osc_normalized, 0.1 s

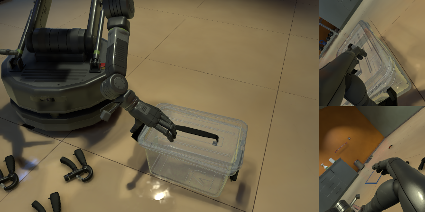R 342 -64 429, 17 98 -3, 98 -17 13, 96, tips 15 -12 123, 21 106 124, 4 106 125, -13 107 122, -28 104 102. L 422 402 176, -11 18 -98, -42 -90 -12, 96, tips 20 29 113, 22 -125 109, 5 -126 110, -13 -122 112, -28 -116 93. Camera 1126 407 872, -78 2 -62, 1 100 2

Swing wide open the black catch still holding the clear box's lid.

[0.000, 0.000, 0.000, 0.000, 0.000, 0.000, -1.00, 0.000, 0.000, 0.000, 0.000, 0.000, 0.000, 0.000, 0.000, 0.000, 0.000, 0.000, 0.000, 0.000, 0.000, 0.000, 0.001, -0.013, 0.013, 0.048, -0.022, 0.000, -1.00, -0.006, 0.010, -0.003, 0.000, 0.000, 0.000, 0.000, 0.000, 0.000, 0.000, 0.000, 0.000, 0.000, 0.000, 0.000]
